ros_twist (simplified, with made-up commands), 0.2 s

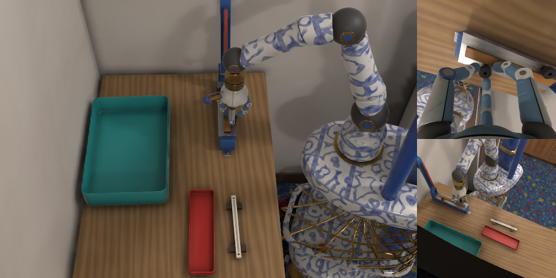R 467 72 91, 0 1 -100, 19 -98 0, 29, tips 0 -22 147, 20 11 147, -20 12 146. Camera 159 1132 1448, 21 -56 -80, -94 -33 -2

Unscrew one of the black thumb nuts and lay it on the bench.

twist: {linear: {x: -0.003, y: -0.003, z: -0.001}, angular: {x: 0.03, y: 0.01, z: -2.14}}
gripper: {position: 0.029}
thumb: {thumb_x: 0.000, thumb_y: 0.000, thumb_z: 0.000}
index: {index_x: 0.000, index_y: 0.000, index_z: 0.000}
middle: {middle_x: 0.000, middle_y: 0.000, middle_z: 0.000}
